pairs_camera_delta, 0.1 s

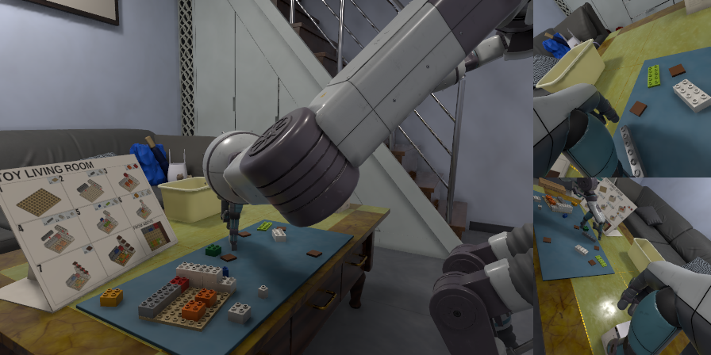R 377 -119 1340, -2 99 16, -98 2 -20, 50, tips 22 23 153, 30 93 155, 6 93 154. L -103 154 1010, -2 98 17, 19 17 -97, 74, tips 21 6 153, 21 -122 155, 9 -54 93. Camera 369, 1 -99 -16

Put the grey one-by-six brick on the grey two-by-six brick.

R: position x=+0 y=+0 z=+0 grip=-1 thumb thumb_x=+0 thumb_y=+0 thumb_z=+0 index index_x=+0 index_y=+0 index_z=+0 middle middle_x=+0 middle_y=+0 middle_z=+0 | L: position x=+2 y=+16 z=+4 rotation rx=+0.0 ry=+0.0 rz=+0.0 grip=-3 thumb thumb_x=+0 thumb_y=-1 thumb_z=+0 index index_x=+0 index_y=+2 index_z=+0 middle middle_x=+0 middle_y=+0 middle_z=+1
